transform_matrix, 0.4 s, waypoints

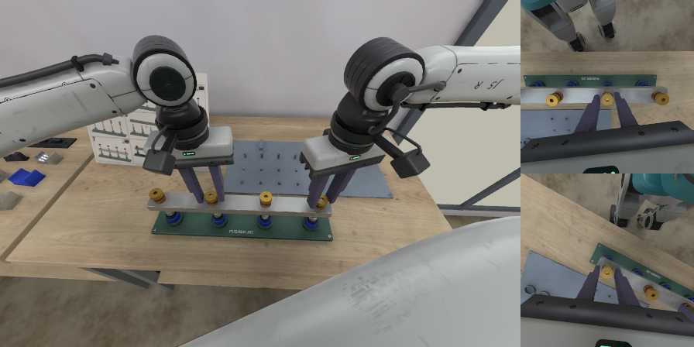R 303 -228 133, 0 0 -100, 6 100 0, 35. L 396 -1 132, 0 0 -100, 24 97 0, 35. Base. Head -20 50. Camera 143 -27 480, 60 -22 -77, -34 -94 0
right matrix: -0.998 0.065 0.002 0.303 0.065 0.998 -0.002 -0.228 -0.002 -0.002 -1.000 0.133; gripper: 0.035
left matrix: -0.970 0.245 0.002 0.396 0.245 0.970 -0.001 -0.001 -0.002 0.000 -1.000 0.132; gripper: 0.035
base: 0.000 0.000 0.000
head: -0.349 0.872

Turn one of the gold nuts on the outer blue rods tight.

right matrix: -0.695 -0.719 -0.002 0.302 -0.719 0.695 -0.001 -0.228 0.002 0.000 -1.000 0.131
left matrix: -0.810 -0.587 0.007 0.396 -0.587 0.810 0.002 -0.001 -0.007 -0.002 -1.000 0.131
head: -0.347 0.871
